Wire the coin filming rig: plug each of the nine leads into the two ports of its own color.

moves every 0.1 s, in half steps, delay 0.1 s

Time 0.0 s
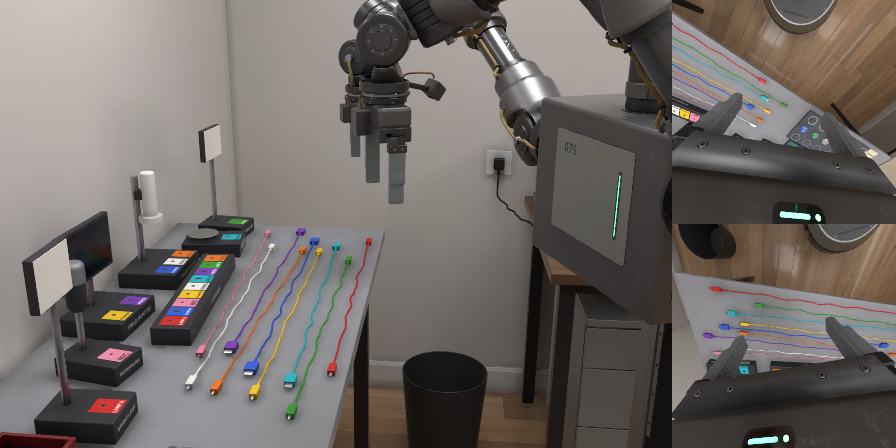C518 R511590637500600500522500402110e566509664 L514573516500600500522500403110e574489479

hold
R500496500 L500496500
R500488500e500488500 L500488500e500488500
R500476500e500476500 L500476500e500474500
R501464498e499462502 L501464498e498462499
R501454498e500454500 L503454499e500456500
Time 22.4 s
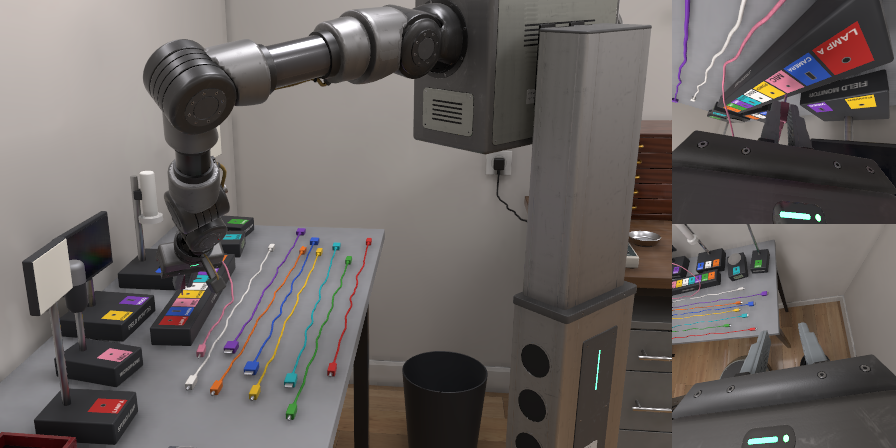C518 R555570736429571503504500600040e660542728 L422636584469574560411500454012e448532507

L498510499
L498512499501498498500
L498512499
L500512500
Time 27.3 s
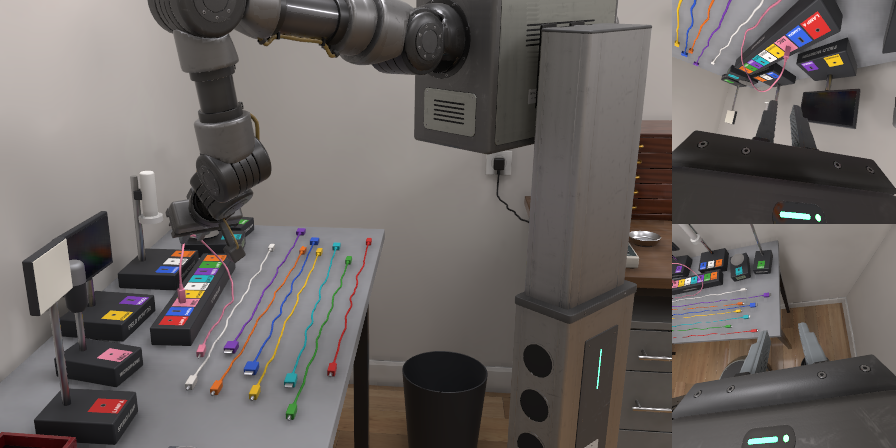C518 R548570734429571499499500600040e652543732 L433604558460559570414501450020e456503498

R498500499 B500500545
R498500499 B500500552
B500500558
B500500563
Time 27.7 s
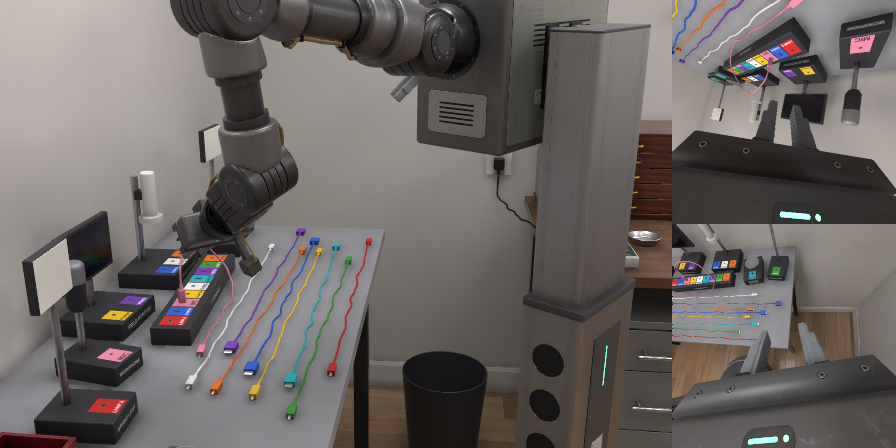C518 R528570727430571490485500599040e629543740 L439604536450559564421501438020e471503479

R499498497 L501500498 B500500569
R499498497 B500500574
B500500577
R500500500 L501500498 B500500581
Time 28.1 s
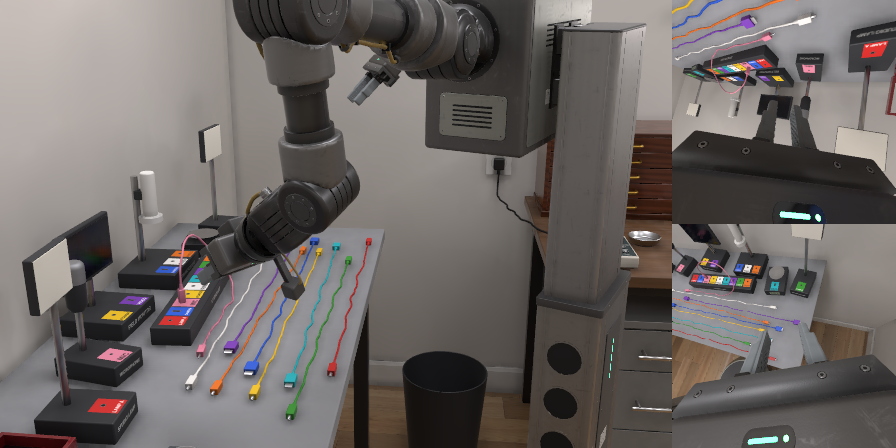C518 R500570712434571475465500594040e595543746 L453604506438559552436501423020e497503457

B500500582
B500500584
B500500586
B500500585
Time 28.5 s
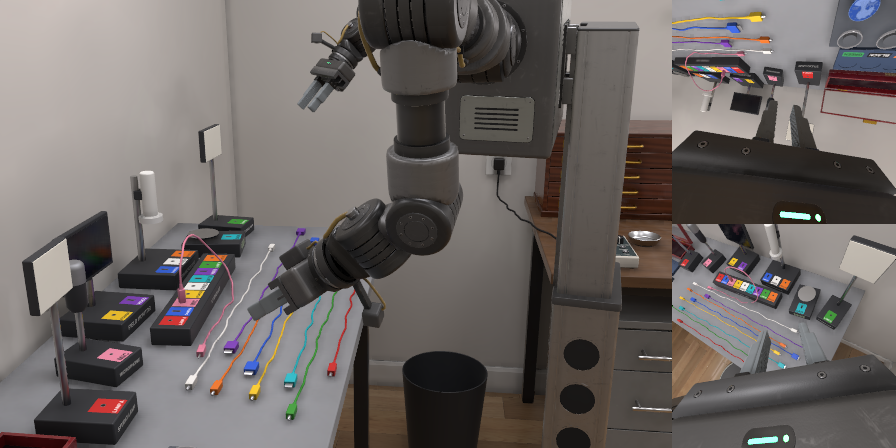C518 R476570690441571462446500584040e566543745 L474604479429559538454501411020e523503442

B500500585
B500500582
B500500578
B500500576
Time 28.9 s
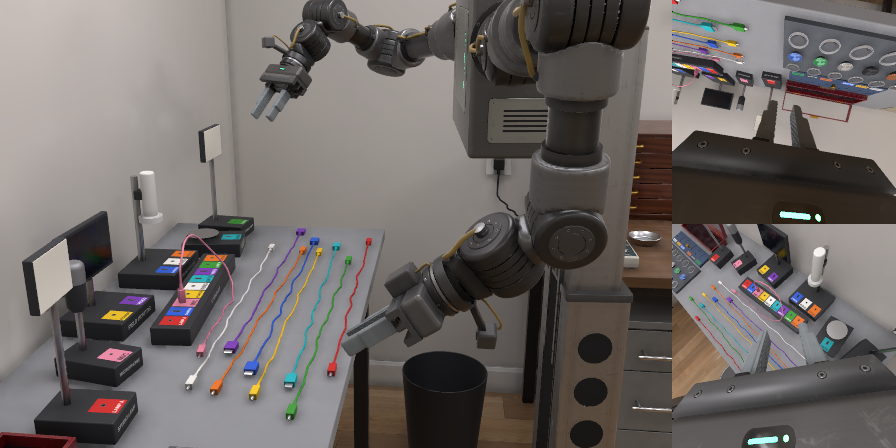C518 R454570660452571448427500568040e527543735 L504604455421559519477501403020e561503431

B500500574
B500500567
B500500562
L499500502 B500500555
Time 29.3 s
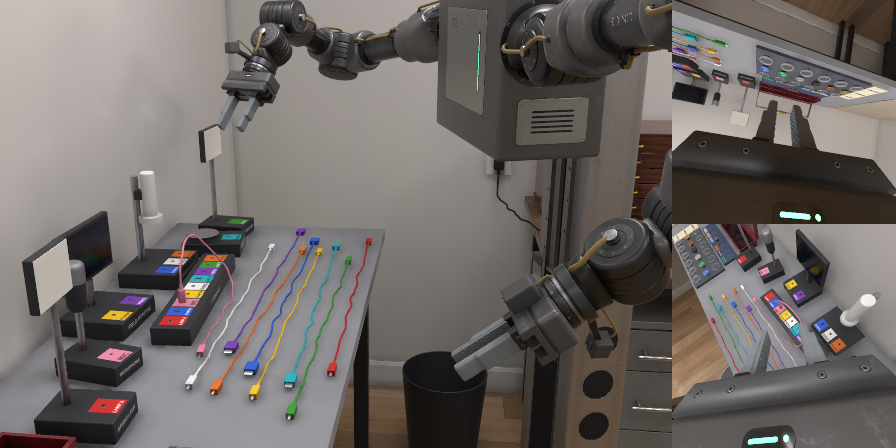C518 R440570626466571438413500548040e491543714 L538604439419559500501501400020e602503430

B500500548
B500500542
R501500503 B500500535
R501500503 L497500501 B500500527
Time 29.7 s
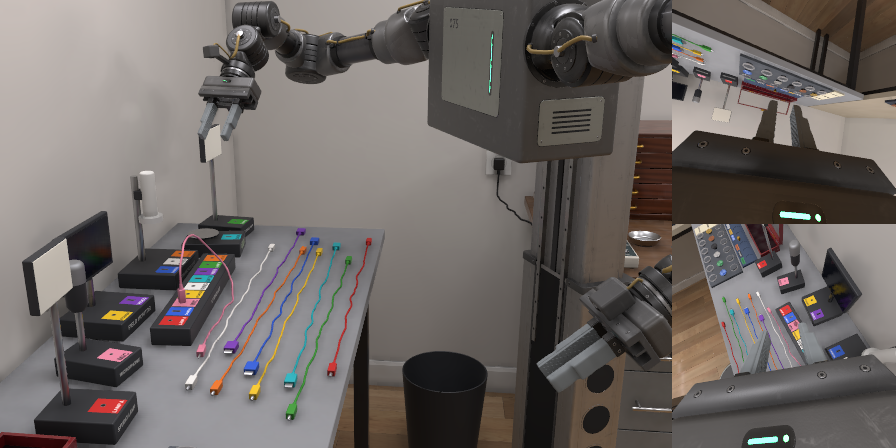C518 R437570605475571434407500536040e476543701 L559604434420559488515501401020e622503433

B500500519
B500500510
R498500504 L497498501
hold
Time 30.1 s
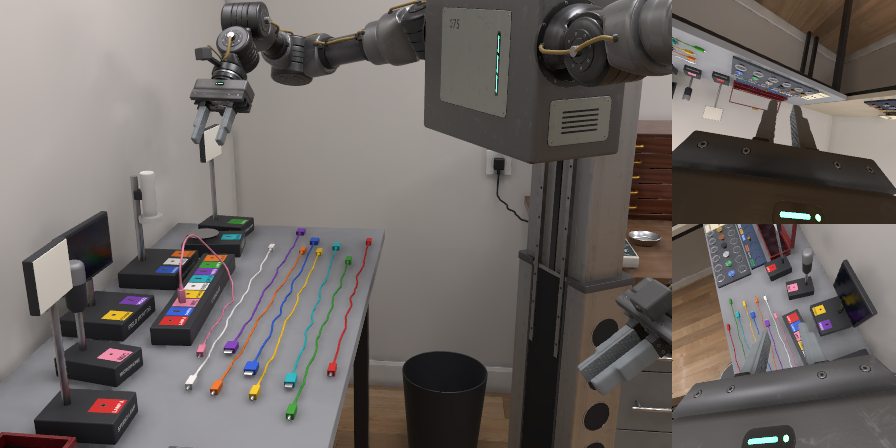C518 R436570598478571433405500531040e472543697 L566604433421559484520501402020e628503434

hold
hold
hold
L482492509489510504500
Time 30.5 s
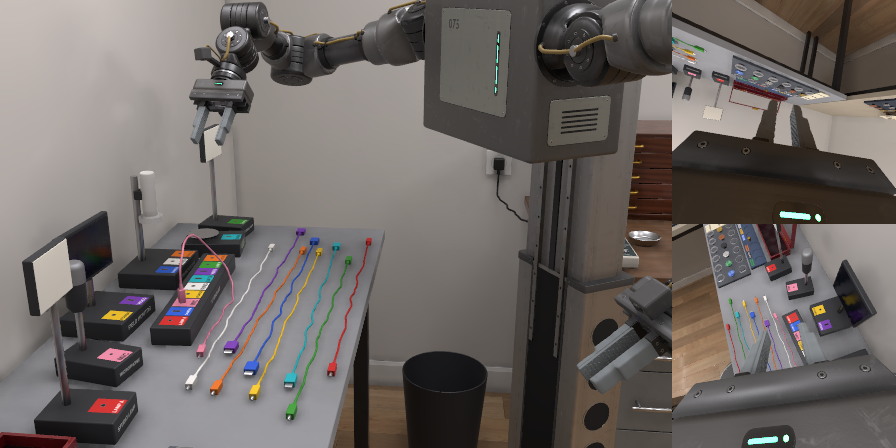C518 R436570599478571433405500531040e472542697 L566604433421559484520501402020e628503434

L459482520477522507500
L434470533459538511500
L421464540447548514500
L418462541436552518500
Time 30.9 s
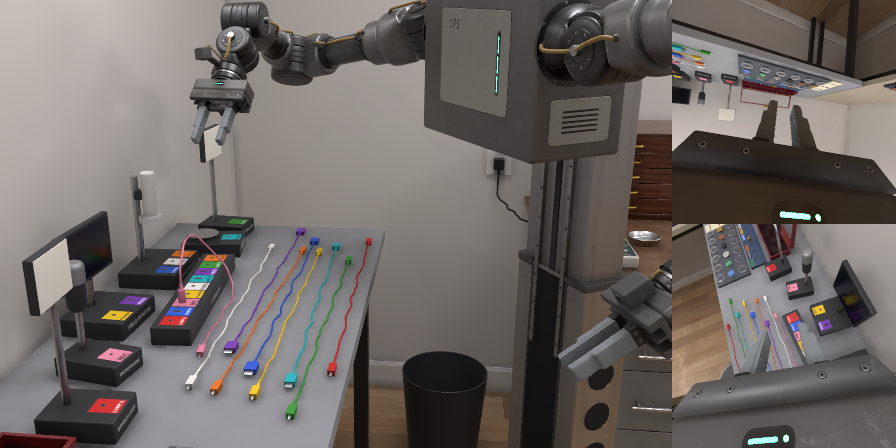C518 R436570599478571433405500531040e472542698 L559601436416553488506486401020e628504434

L423464541431550520500
L429464537428548521500
L432466536424546519500
L433468534421544518500
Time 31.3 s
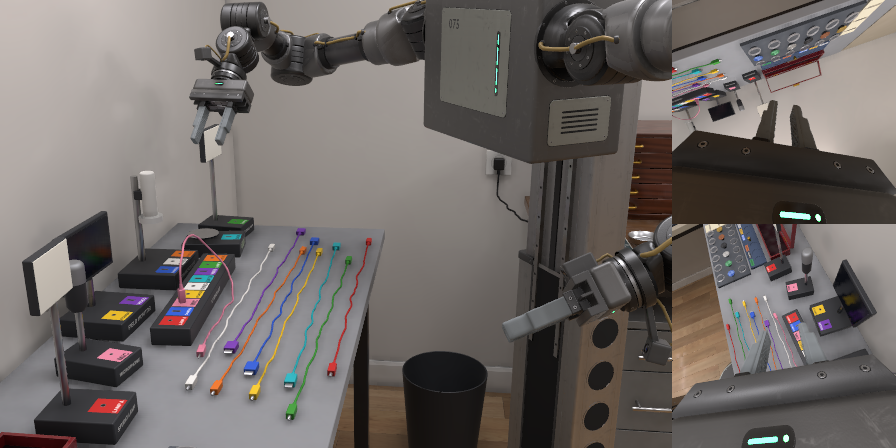C518 R436570599478571433405500531040e472542698 L543594444408538497479443421020e628511433

R499502497500500500492 L434470537419544517500
R499516484500498500500 L437470534418542514500
R499536464497496501500 L437472534414540512500
R499562437496492500500 L440474533413540510500
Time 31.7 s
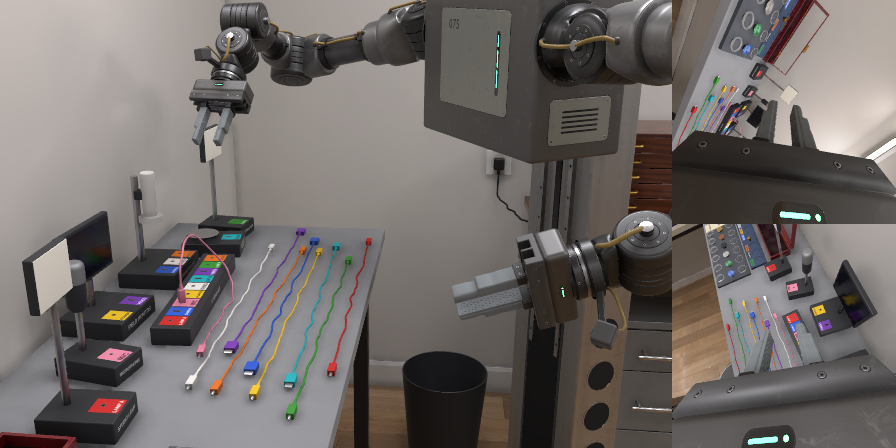C518 R436572597478571433405500531032e471545695 L528587452404528508471407479020e627517432

R498582417493488501500 L440476533415540506500
R496592405493486501500 L440476533416540504500
R496596401490486502500 L440478533416542500500
R497594403490486502500 L442478534418544496500
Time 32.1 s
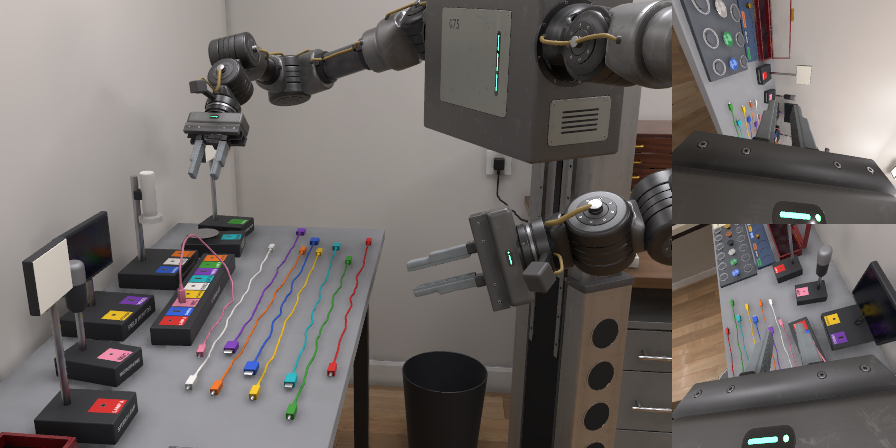C518 R435588580484568428403501523032e469558683 L516582459407532517478412542020e626520431

R500600407490484502500 L440476533418548496500
R500606420489484504500 L441478536421552493500
R501616434489484504500 L439480535425554491500
R498622448490486502500 L437478534430556489500
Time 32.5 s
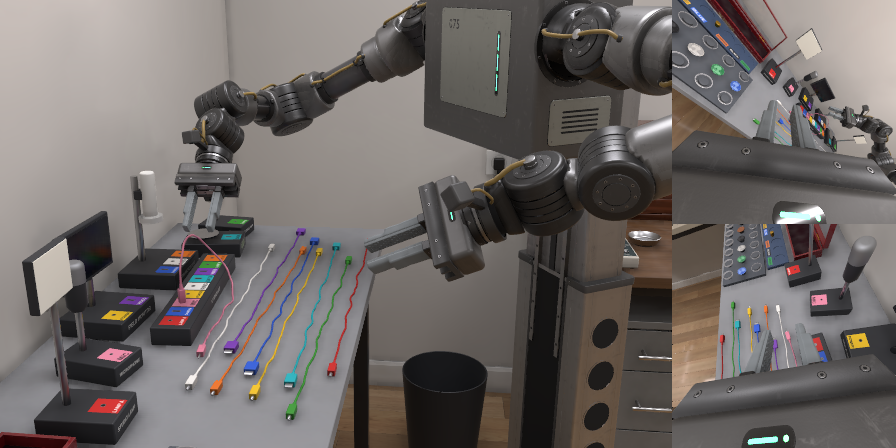C518 R435608563491562422401501512032e471572670 L504577466415546526499449586020e619532430

R499624460490488502500 L436478536434558489500e361578489
R499618471 L436476536442556488500
R499606479495496502500 L441476536450552489500
R498576490 L454480527466538493500
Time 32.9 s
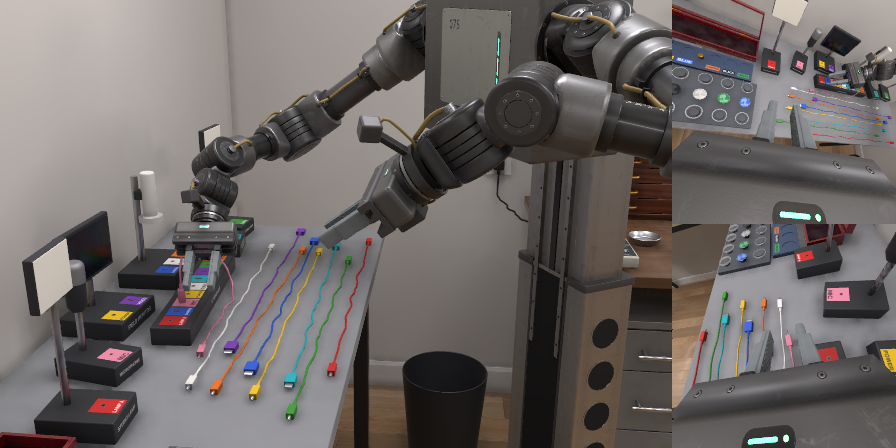C518 R435632555497558419400500504032e474581660 L491573473430564532533488594020e590543428

R500552496 L468484520478526494500
R502524496 L487492509488514497500
L498496504
hold
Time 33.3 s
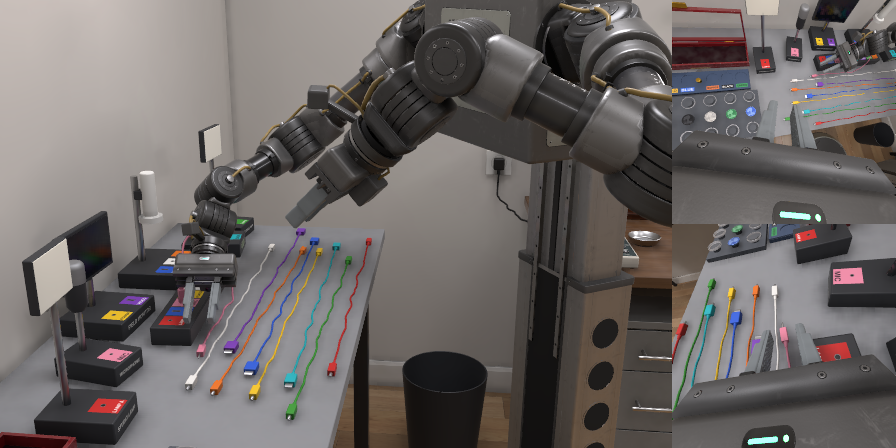C518 R435641554497557418400500504032e475584657 L485570476438570534547500588020e579542429

hold
hold
R503502495501506498489
R506506487503510499500 L500500500
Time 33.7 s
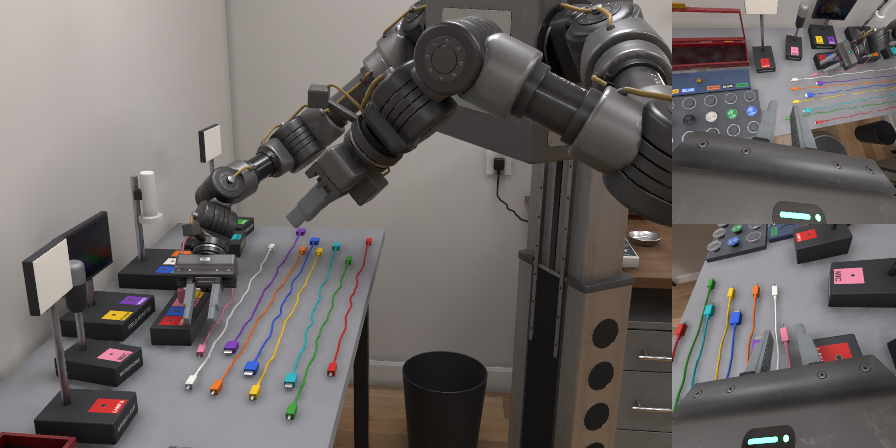C518 R435641553497557418400500504032e476584657 L485570476438571534548500588020e579542429

R508514479502516501500
R503520479500518500500
R503528484
R501532489
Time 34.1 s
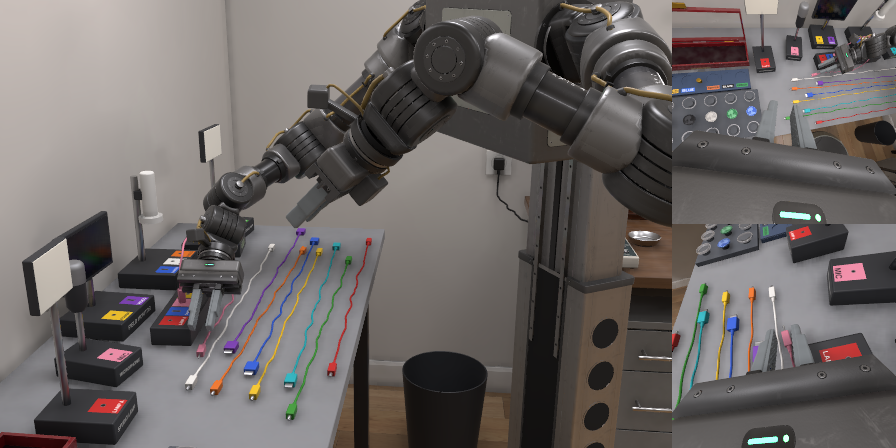C518 R436645550489558419401501514021e479588655 L485570476438571534548500588020e579542429

R502532492
R500530496
R499520497
R501512498
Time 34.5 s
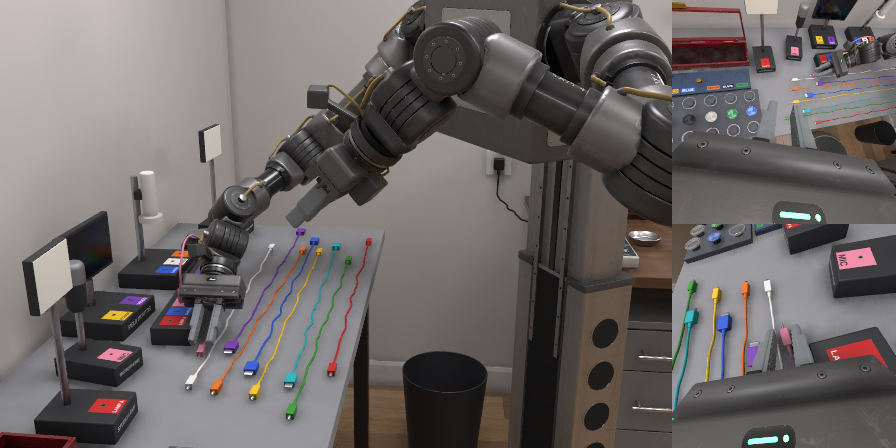C518 R436650548488558419401501515021e480589652 L485570476438571534548500588020e579542429

R500506500
hold
hold
R499500502500502500479
hold
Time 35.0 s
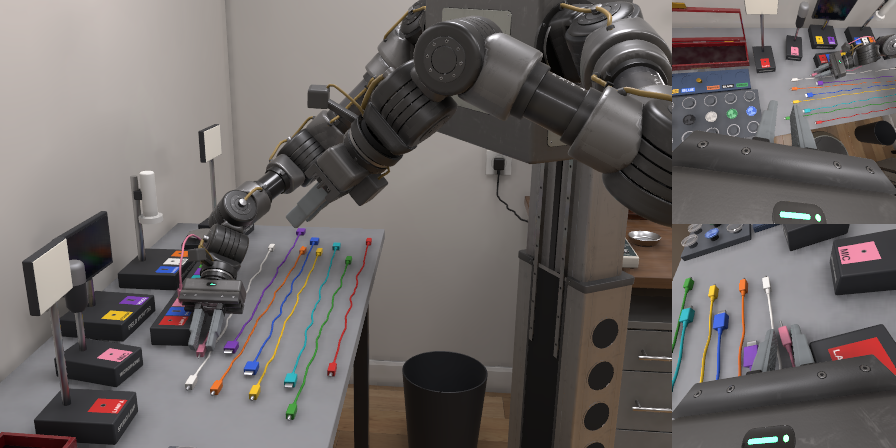C518 R436652548488558419401500515021e480590651 L485570476438571534548500588020e579542429

hold
hold
hold
hold
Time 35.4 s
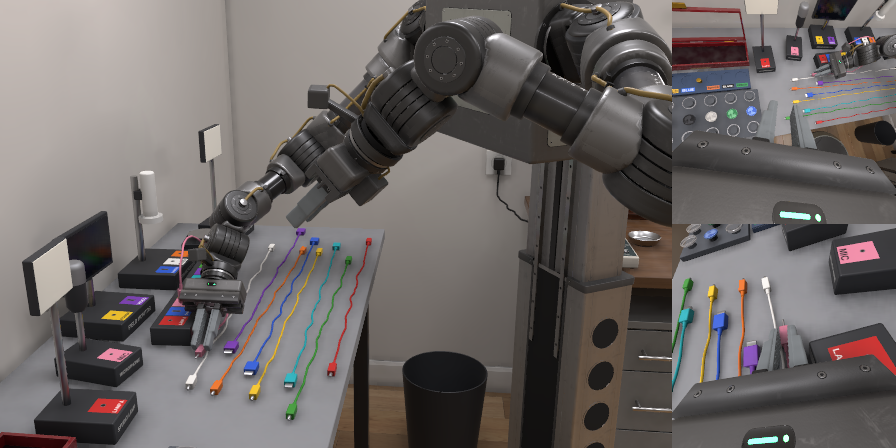C518 R436652548487558419401501516012e481590651 L485570476438571534548500588020e579542429

R502478501
R500452500499502497500
R498424499494516484500
R497412496489532468500
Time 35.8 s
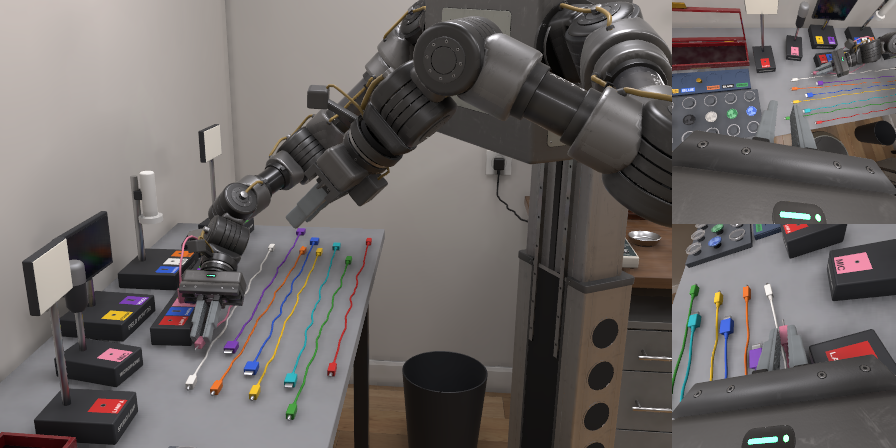C518 R436643548486557419402505520012e480589654 L485570476438571534548500588020e579542429

R495416497481542456500
R492424494478548449500e524520509
R486434491475550446500
R484440488476550444500
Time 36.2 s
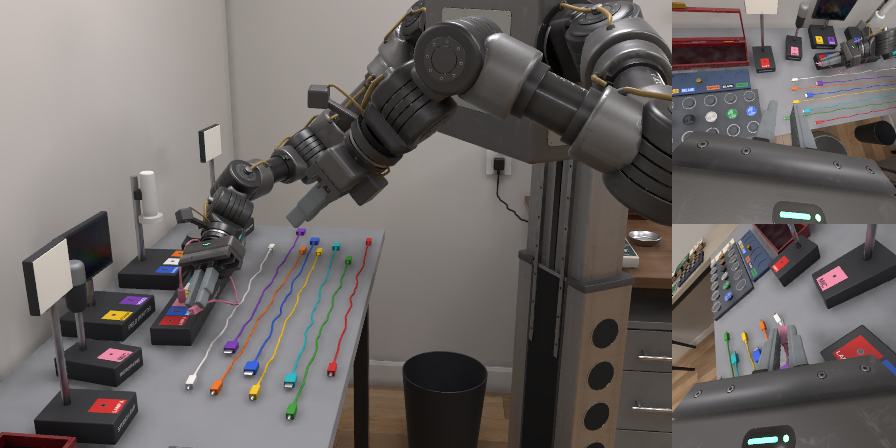C518 R435630547480553417416534542012e482590657 L485570476438571534548500588020e579542429

R479446488474548443500
R477450487474548443500
R478450485473548441500
R476454486476548440500
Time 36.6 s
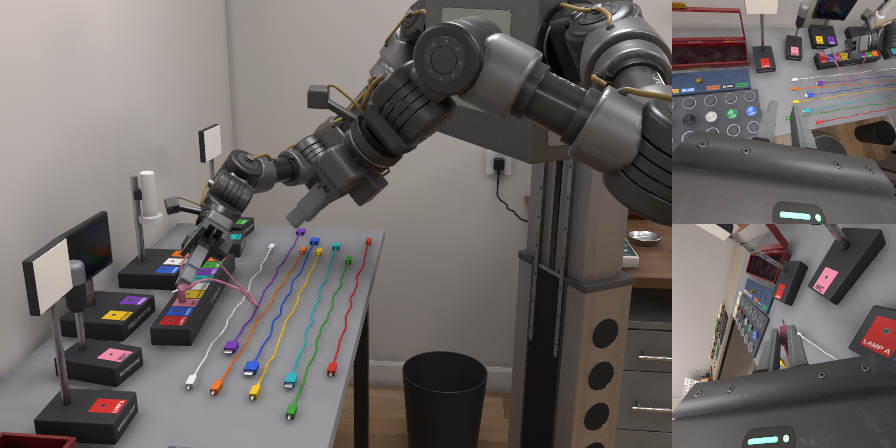C518 R430618545470547417460573556012e486595653 L485570476438571534548500588020e579542429

R476456484476548440500
R475458483476548438500
R473460483476548438500
R471462482476550438500
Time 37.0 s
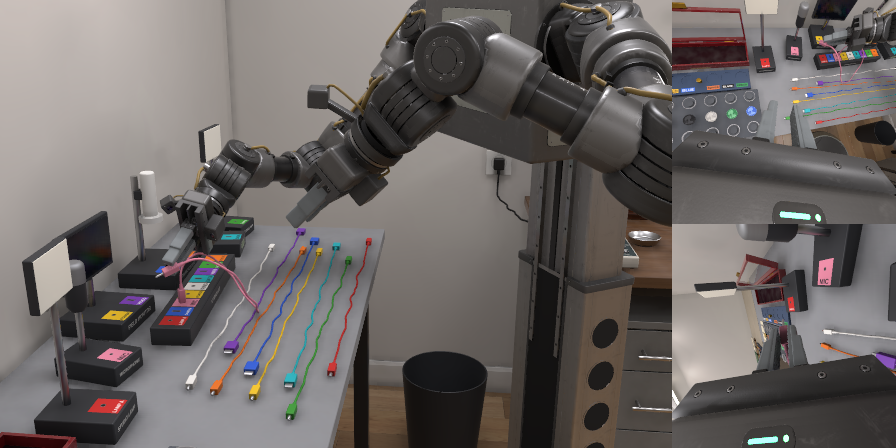C518 R426610542464547420506587548012e487596647 L485570476438571534548500588020e579542429

R469468481478550439500
R468472478479552437500
R466480475481552438500e497488419
R465488472483554439500
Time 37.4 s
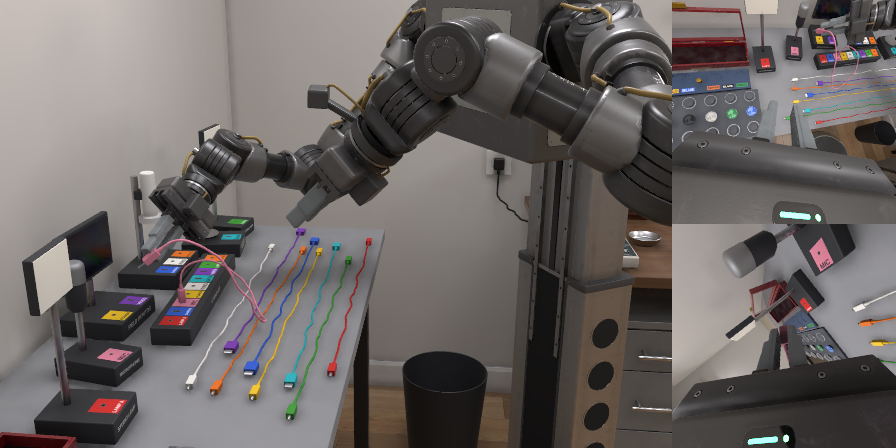C518 R419604538458552426556579524012e486595635 L485570476438571533548500588020e579542429

R464502469485556439500
R465514470486558442500
R466528477486560445500
R469542485489562448500
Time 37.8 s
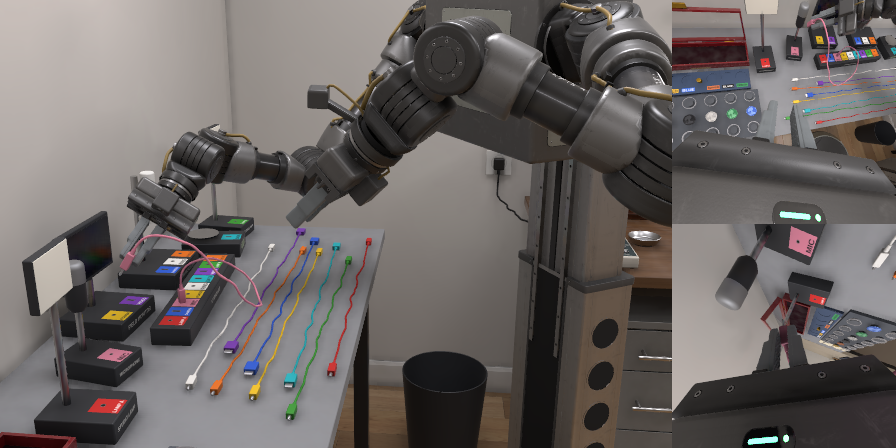C518 R411606531455564438588545483012e487591615 L485570476438571533548500588020e579542429

R472550493490564451500
R478560500492566452500
R481568507492568456500
R481574511492566461500
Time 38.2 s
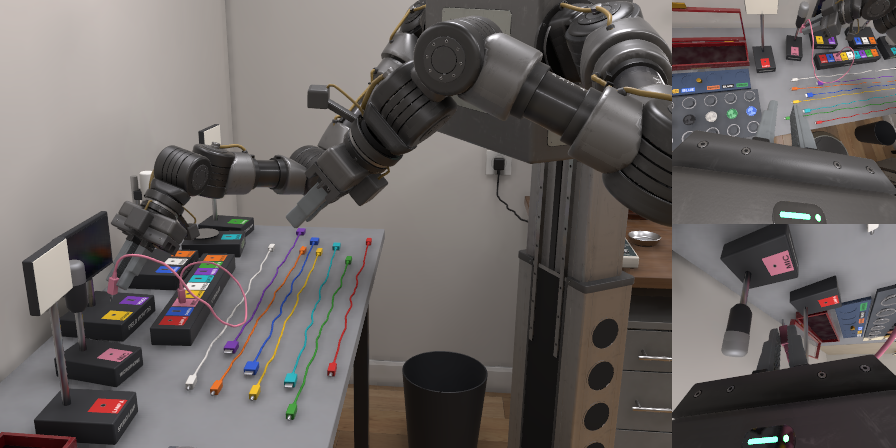C518 R407616530455575451584516447012e488589608 L485570476438571533548500588020e579542429

R483578512496552471500
R483582512498536481500
R487570509499518493500
R490550506
